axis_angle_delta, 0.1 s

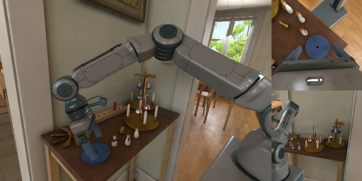R 481 302 41, -23 -33 -91, -82 57 0, 110. Base. Camera 103 500 369, 69 -67 -27, -67 -73 9

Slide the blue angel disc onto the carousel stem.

position: -0.1 0.2 0.0; rotation: 0.99 -0.10 0.02 0.1; gripper: 11.0
base: 0.0 0.0 0.0
